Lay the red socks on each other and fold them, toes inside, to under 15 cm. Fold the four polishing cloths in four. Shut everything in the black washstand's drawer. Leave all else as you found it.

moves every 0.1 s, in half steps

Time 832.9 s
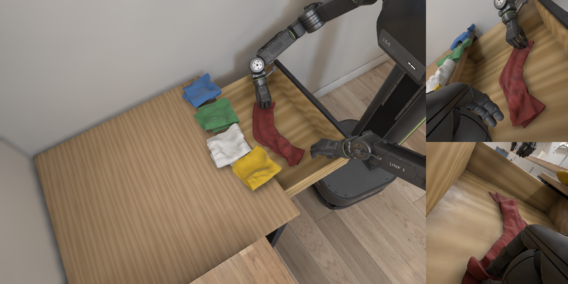C561 R543783445518598490513488402001t514523604i517537604m504536604r490537601l477539592e588712503 L582747364500600500582500443030t512482605i518439606m503439605r489439602l477438592e646672300

Rt503536482i497482489
hold
Rt503536482
hold
R504502502t503537482
R504498502
R504494502
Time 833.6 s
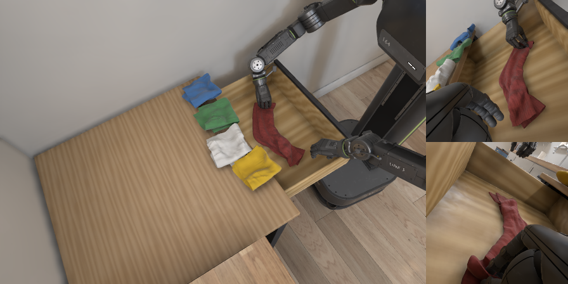C561 R543783446518598490513488402001t514524604i518538604m503537604r489537602l477539592e588712503 L582747364500600500582500443030t512482605i518439606m503439605r489439602l477438592e646672300

R504488502
R503482499
R502474496
R502470494
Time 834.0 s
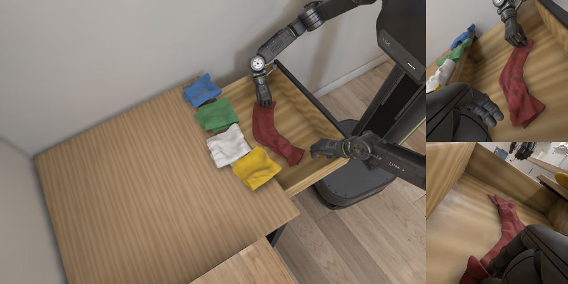C561 R543781445519598490513488402001t515525604i518538604m503537605r489538602l477539592e588711505 L582747364500600500582500443030t512482605i518439606m503439605r489439602l477438592e647672300

R501468492
R501466492
R501466492
R502474494
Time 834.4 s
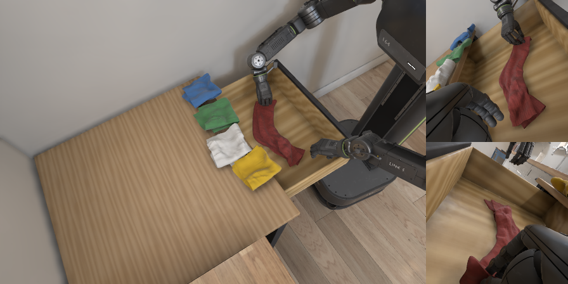C561 R543775444519598490513488402001t515525604i518538604m503537605r489538602l477539592e588710507 L582747364500600500582500443030t512482605i518439606m503439605r489439602l477438592e647672300

hold
hold
hold
hold
R499478487501496503500
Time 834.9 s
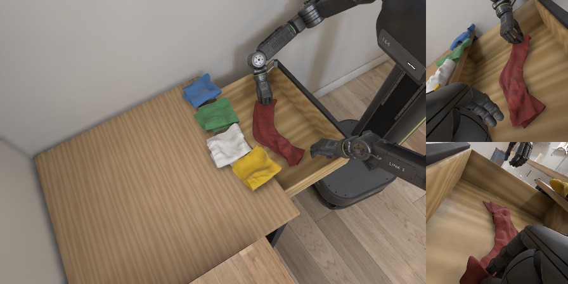C561 R543774444519598490513488402001t515525604i518538604m503537605r489538602l477539592e588709508 L582747364500600500582500443030t512482605i518439606m503439605r489439602l477438592e647672300

R498460473504492506500
R499444461506490507500
R499440454506488507500
R500440442510484508500e463484480
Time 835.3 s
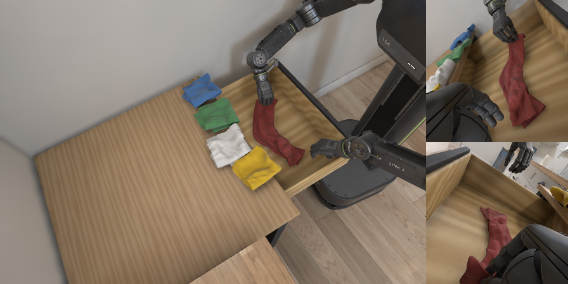C561 R543766438516599494519491402001t515525604i518538604m503537605r489538602l477539592e585708507 L582747364500600500582500443030t512482605i518439606m503439605r489439602l477438592e647672300

R499444428513480510500e448478468
R500448418517478511500e439474455
R501452414519476512500e432468444
R508468412519476512500e435468438
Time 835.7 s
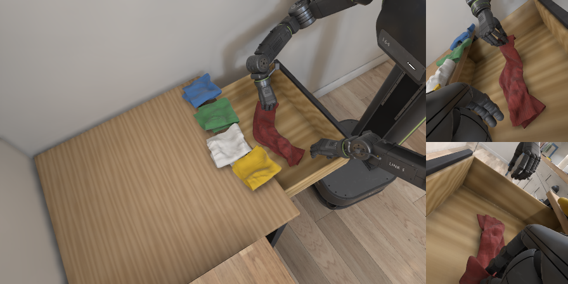C561 R542758425510599505531502405000t515525604i518538604m503537605r489538602l477539592e577704501 L582747364500600500582500443030t512482605i518439606m503439605r489439602l477438592e647672300

R517486412520476515500e442474431
R522500411520478515500e448478422
R525508413519478517500e457484415
R527520418519480517500e471494414
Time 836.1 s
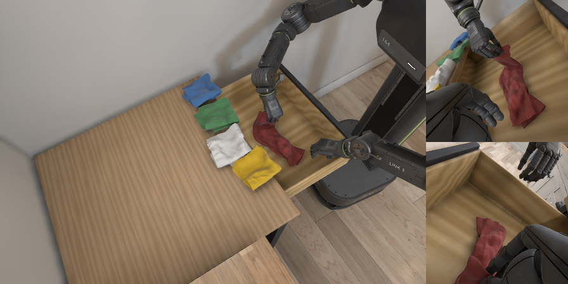C561 R545758411501599517542515410000t515525604i518538604m503537604r489538602l477539592e568700490 L582747364500600500582500443030t512482605i518439606m503439605r489439602l477438592e647672300

R531534424519482517500
R534544429520484519500
R533546436518486518500
R524532453514490514500
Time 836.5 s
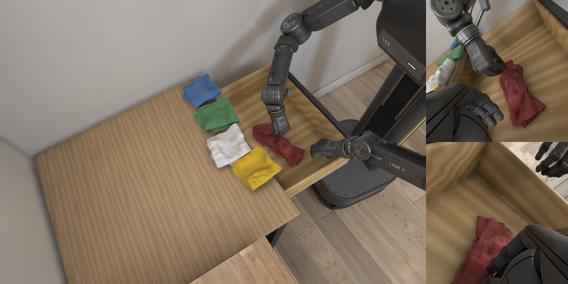C561 R549765401490596527547528417000t515525604i518538604m503537604r489538602l477539592e566702476 L582747364500600500582500443030t512482605i518439606m503439605r489439602l477438592e647672300

hold
hold
R503502499
hold
